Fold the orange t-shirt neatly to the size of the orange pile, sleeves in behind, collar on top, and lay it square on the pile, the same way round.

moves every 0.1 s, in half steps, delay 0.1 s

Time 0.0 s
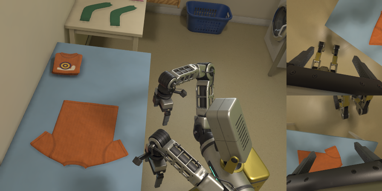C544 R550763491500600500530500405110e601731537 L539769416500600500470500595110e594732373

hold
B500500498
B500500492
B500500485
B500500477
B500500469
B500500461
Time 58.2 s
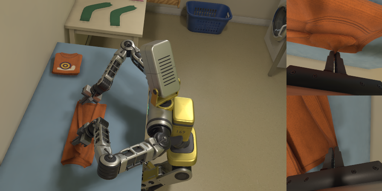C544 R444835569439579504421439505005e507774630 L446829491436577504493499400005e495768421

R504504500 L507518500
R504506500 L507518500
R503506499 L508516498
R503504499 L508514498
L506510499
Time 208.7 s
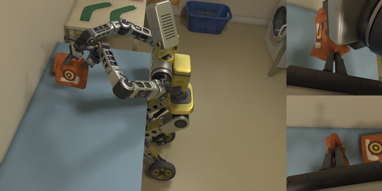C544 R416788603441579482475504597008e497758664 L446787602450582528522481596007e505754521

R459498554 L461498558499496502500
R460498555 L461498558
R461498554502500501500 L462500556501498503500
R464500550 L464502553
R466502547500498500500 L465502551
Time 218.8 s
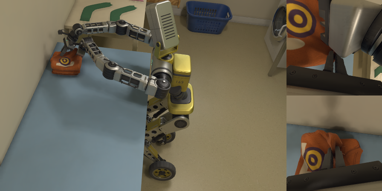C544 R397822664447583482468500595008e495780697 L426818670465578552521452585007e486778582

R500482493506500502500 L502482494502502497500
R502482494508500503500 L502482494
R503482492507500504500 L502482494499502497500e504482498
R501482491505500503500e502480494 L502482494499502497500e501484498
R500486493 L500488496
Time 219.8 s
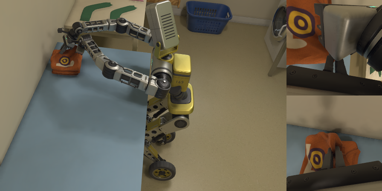C544 R398816662446583488468493595008e495775695 L426812667467578554520450584007e486775579

hold
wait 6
R500500504 L499504509504500498500
R500504512 L499508516505500496500
R500504514 L499512521505502496500
R501504513 L497514519507502497500
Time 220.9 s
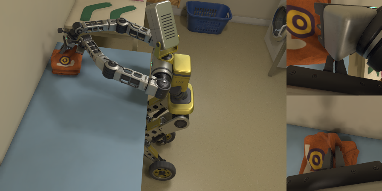C544 R397817664446583488468493595008e495776695 L426813670468577555520448583007e486776580

R501502510 L498514518507500497500
R501502510 L497516517505500496500
R501504510 L498520518
R502508508 L499524513502502497500
R503508507 L500526512
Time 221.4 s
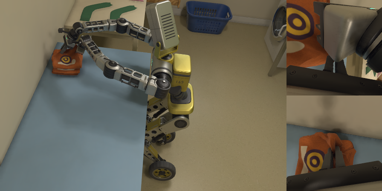C544 R397820668445583488468493595008e495777697 L426815674468574559519444581007e487779584

R501508506 L498526511
R503508499 L498528503497502498500
R503508492 L500530496492502497500
R505508489 L501532491492502497500
R504510486 L501532491492502497500
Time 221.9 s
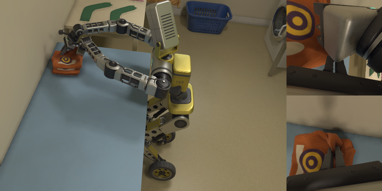C544 R397824669445583488468492594008e495779698 L425820675467576556520447583007e487781586

R504508486500500500500 L501530491491500499500
R505504484 L504526490494500501500
R503502483 L505524492494502501500
R502502485 L505526492496502500500
R503502488497502498500 L506526494492502502500
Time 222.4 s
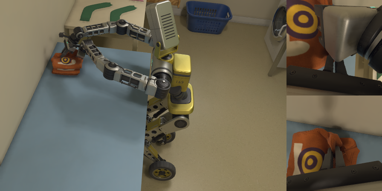C544 R397827667444582488467492594008e495781699 L425824672464577552521452585007e486781584

R504500490495502497500 L505524496488502504500
R503500492493502496500 L506522499486504503500
R503502492492502495500 L506520499486506503500
R503500492 L504516500492504502500
L503512502
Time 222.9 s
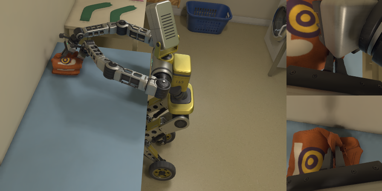C544 R398829665445582484467497594008e495782699 L426828670461580545525462589007e486781584

hold
hold
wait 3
R499498497502502494500 L503506502500498507500e499488497
R498498499501500491500 L503504502502494515500
R499500502500502488500 L502504501502492520500
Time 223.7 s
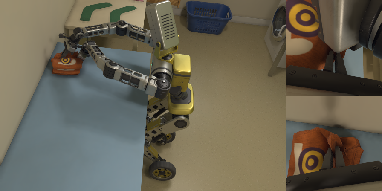C544 R397829665447583484467497594008e495782698 L426828670456578545525462589007e486780584

R500504504500502488500 L502502501502492520500
R500504500499502490500 L503502499493496515500
R500502500 L501502498485498509500
R500502500497500498500 L500502500481500507500
L500502500481500507500
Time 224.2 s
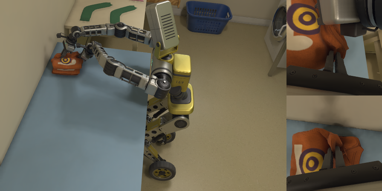C544 R397829665453587484468500595008e493782692 L427829670444573538526471592007e487775584

R500502500496500500500 L500502500481500507500
L500502500480500509500
R499502502497500498500 L500502500481500507500
L500500500484498507500
R500502500498500499500 L500502500490498505500
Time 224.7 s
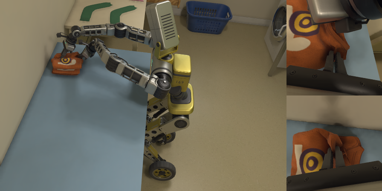C544 R397829666454587481468504595008e493783692 L426829670439575525527489596007e490775591

R501502498
hold
L500500500
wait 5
R498504503500500500506 L499504502500500500504
R498506506500500500511 L498508503500500500508
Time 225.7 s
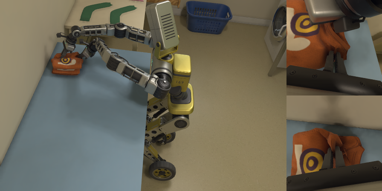C544 R397829665454587481468504595008e493783692 L427829670437574523526493596007e491775594

R498506506 L500508504
R498506506500500500517 L500506504500500500504
R498506506 L500508504
R497506508500500500509 L500508504500500500504
R497504508 L500506504
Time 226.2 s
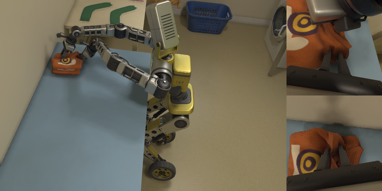C544 R397831667454587481468504595025e493784692 L426831672437574523526493596019e491776595

R498502506500500500506 L498502503500500500504
R498502506 L498502503
R498502506500500500506 L500502504500500500504
R498502506 L500502507
R497500508500500500506 L498500506498500499504
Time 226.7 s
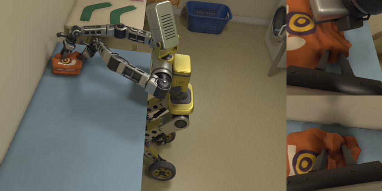C544 R397831669454586480468504595042e493785693 L426831673437574523526493596031e492777596

R499500509
R498502506500500500506 L498502503500500500504
R498502506 L500502504
R498502506 L500502504
hold
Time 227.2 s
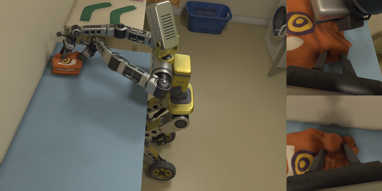C544 R396831671454586480468505595054e493785693 L426831674437574523527493596038e493778598

hold
L499500502
hold
hold
hold
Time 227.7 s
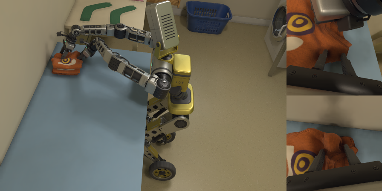C544 R396831671454586480468505595054e493785693 L426831674437574523527493596038e493778598

R500500500
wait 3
L503490499
L508478498e501476491
L511470497e500472493
L509468496501500498497e499474490
L510464488500500496500
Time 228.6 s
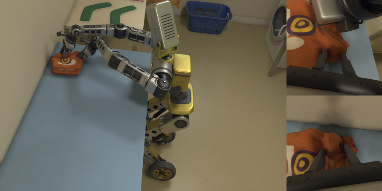C544 R396831671454586480468504595054e493785693 L428827674437574523527493596038e493775597

L511458479500498493497
L512454474501498491500
L511456471501498491495
L507464455501498487500
L502472440502498485495
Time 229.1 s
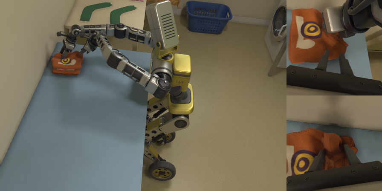C544 R396831671454586480468505595054e493785693 L431816668442578522525491596029e491767590

L502478430502496482500e488478436
L502480433502496482496e492480441
L496488446501496484500
L490496460501498487496
L488502466500498488500
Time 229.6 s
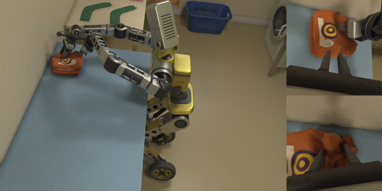C544 R396831671454586480468504595054e493785693 L431810652453585522520486597020e488762575

L488502466500498488496
L488500466500498488500
L489500469502498489500
L491500480502498494500
hold
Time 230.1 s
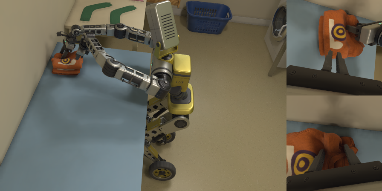C544 R396831671454586480468505595054e493785693 L428810643462590523517483597012e487764569

hold
hold
hold
hold
L499502494504500498500
L496502488509500496503
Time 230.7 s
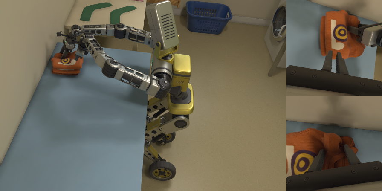C544 R396831671454586480468505595054e493785693 L427810642463590523516482597012e487764569

L492504483512500496500
L489504484515498495500
L489504484516498493500
L488504481518500495505
L488508481520500494500e496518462
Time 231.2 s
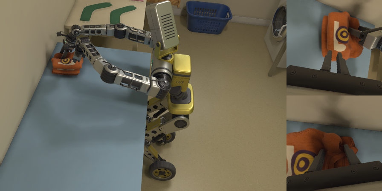C544 R396831671454586480468505595054e493785693 L425811638467588534514469594020e485767562

L488508481521500492503e497518463
L487510483523500491500
L486510484524498492503
L485512486524498492500
L486512489524500492503
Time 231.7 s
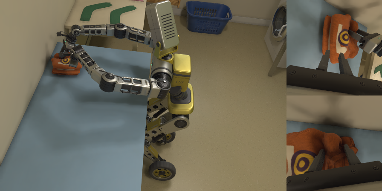C544 R396831671454586480468504595054e493785693 L422813633473581552511449585026e485774552

L485514490524500492500
L486514491524498492504
L488516497525498490500
L487516499525498490503
L487518501524500492500
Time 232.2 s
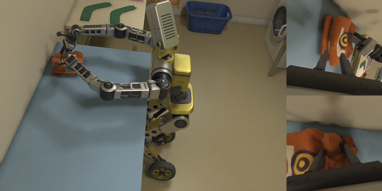C544 R396831671454586480468504595054e493785693 L418817631479569569504430571036e484784547

L488518504524500492500
L489518507523498493500
L490518508521498492505
L490516508520500494500
L491516511519500493500
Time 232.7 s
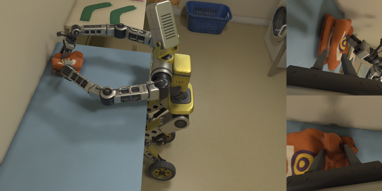C544 R396831671454586480468504595054e493785693 L415822632483554582498416554041e485795547

L493514512518500495500
L493514512515500495503
L494514510513498494500
L496510510510498495500
L498506503
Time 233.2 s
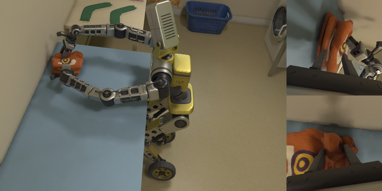C544 R396831671454586480468504595054e493785693 L413826635485542589493409542044e485802552

L499502502502500501500
hold
L500500500
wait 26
L499502509
L497504517
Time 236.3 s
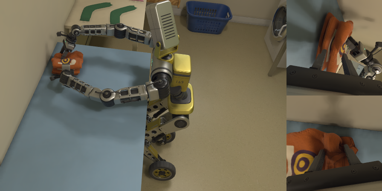C544 R396831671454586480468504595054e493785693 L413826635485541590493409540044e485804553

L497504519
L495504518
L497502519
L496502521
L496502521
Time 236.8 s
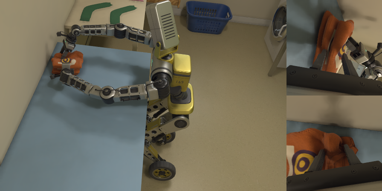C544 R396831671454586480468504595054e493785693 L412827640485541590493409540044e484803558

L497502519
L498502518
L498502518
L499500513
hold
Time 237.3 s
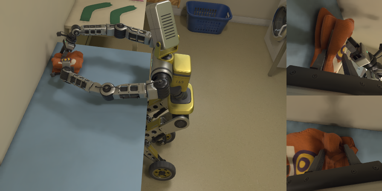C544 R396831671454586480468504595054e493785693 L411827645485541590493409540044e484803564

hold
hold
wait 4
L500504500500500500494
L499506497500500500487
L499508497
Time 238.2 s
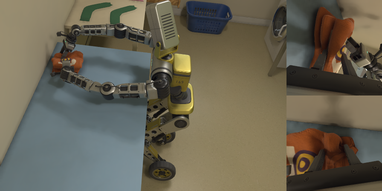C544 R396831671454586480468504595054e493785693 L411828646485541590493409540031e484802565

L499508497500500500493
L501508498
L501508498500500500492
L500508496
L499506497501500498496
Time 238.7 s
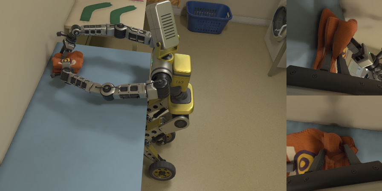C544 R396831671454586480468504595054e493785693 L411830645485541590493409540016e484804565

L501506498
L503506499500500500494
L499506497499500502494
L499506497
hold
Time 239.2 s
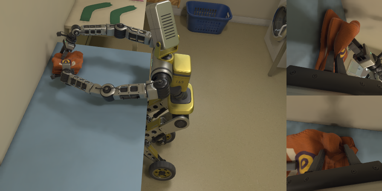C544 R396831671454586480468504595054e493785693 L411831644485541590493409540005e485805564

hold
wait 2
L500500496
L501502491e500496486
L501502487
L501500487
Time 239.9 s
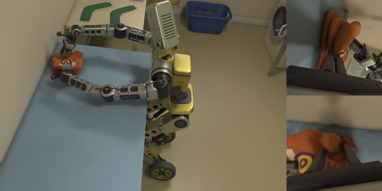C544 R396831671454586480468505595054e493785693 L411832643485541590493409540005e485805563

L502500489
L500502488
hold
L500500496
hold
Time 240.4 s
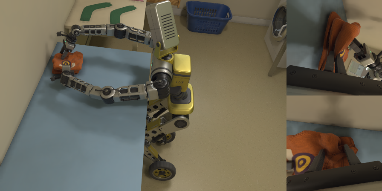C544 R396831671454586480468505595054e493785693 L412832640485541590493409540005e485805559

hold
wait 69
R500492500
R503484499
R503478499
R503478499500500500495
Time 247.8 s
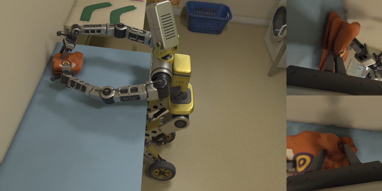C544 R397830671454586480468505595054e493784693 L412832640485541590493409540005e485805559

R502480497502502501500 L500500496
R500480496502504501500 L500500493
R502478494503504499500 L499500490
R502478494504504500494 L500500488
R502480494503504502500 L500500488
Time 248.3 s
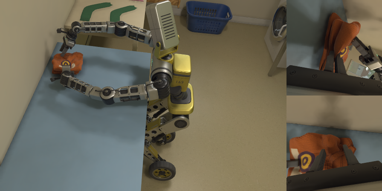C544 R397824670453587483470503595049e494780694 L412832639485541590493409540005e485805558

R500480496503504502497 L502500489
R500480496504504500500 L502500489
R502482494503504499500 L499500490
R499488497502504501500 L500500496
hold
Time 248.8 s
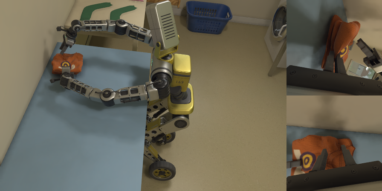C544 R397818669452587487474499597040e494777693 L412832636485541590493409540005e485805555

R500500500 L500502500
hold
hold
hold
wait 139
R500500500500500500490
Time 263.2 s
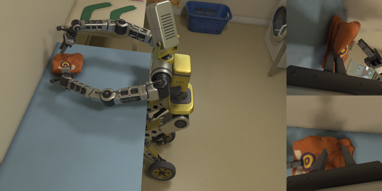C544 R397818669451586488475499597040e494777693 L412832636485541590493409540005e485805555

R494498494498504503500
R488498490497506508490
R484498485499508509500
R485498486499510509490
R484498488499510509500
